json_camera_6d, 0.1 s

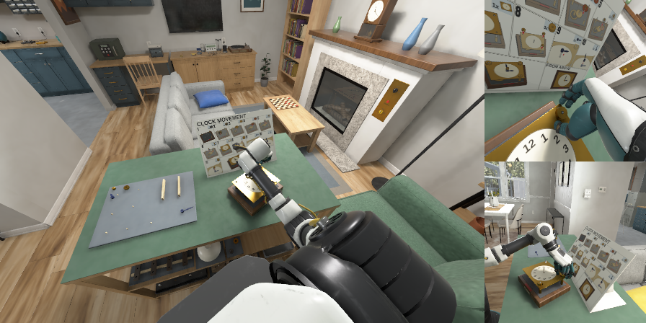R 85 16 820, 1 70 72, 32 -68 66, 33, tips 15 21 124, 24 69 126, 6 69 125, -10 40 63, -22 40 57. Base. Head -35 46. Camera 698, 0 -69 -72
{"arm": {"position": [0.085, 0.016, 0.820], "rotation": [-0.948, -0.223, 0.229, 0.319, -0.680, 0.660], "gripper": 0.033, "thumb": [0.015, 0.021, 0.124], "index": [0.024, 0.069, 0.126], "middle": [0.006, 0.069, 0.125], "ring": [-0.010, 0.040, 0.063], "little": [-0.022, 0.040, 0.057]}, "base": [0.000, 0.000, 0.000], "head": [-0.619, 0.800]}

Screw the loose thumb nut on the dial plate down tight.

{"arm": {"position": [0.084, 0.016, 0.820], "rotation": [-0.980, 0.148, -0.136, -0.201, -0.702, 0.683], "gripper": 0.033, "thumb": [0.016, 0.021, 0.124], "index": [0.024, 0.070, 0.126], "middle": [0.006, 0.070, 0.125], "ring": [-0.010, 0.040, 0.065], "little": [-0.022, 0.040, 0.058]}, "base": [0.000, 0.000, 0.000], "head": [-0.618, 0.800]}
